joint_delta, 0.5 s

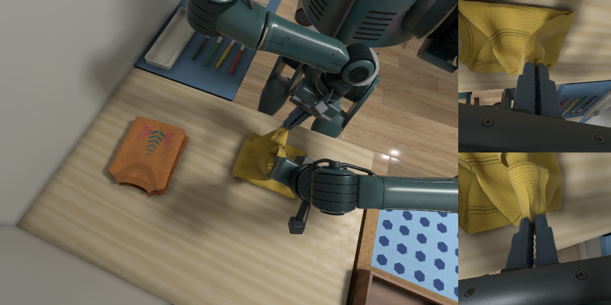R joints 96 -4 -102 115 -102 99 101, 313 30 141, 37 -24 -90, 24 -91 34, 5. L joints 87 37 -92 92 -69 76 -115, 452 84 153, -21 -38 -90, 26 -91 33, 3. Torso joints 398. Base. Camera 659 84 684, -31 -22 -93, -61 79 1

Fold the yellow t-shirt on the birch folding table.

R467410463415486503509495 L461571488537489457443503 T501 B500500500
